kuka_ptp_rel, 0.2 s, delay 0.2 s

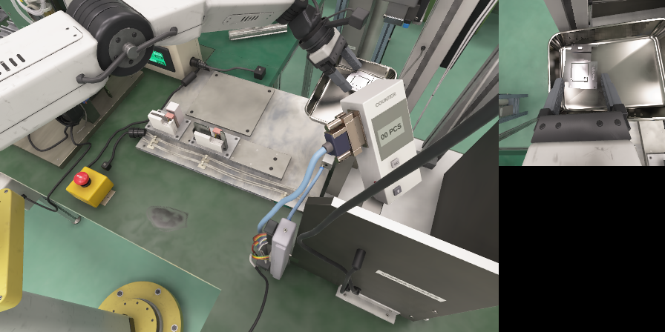R joints -26 84 31 -57 60 -81, 788 183 921, 55 -54 -64, -70 -72 0, 57. Camera 458 -221 1405, 12 48 -87, 95 -32 -5

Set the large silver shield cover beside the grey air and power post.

; hold
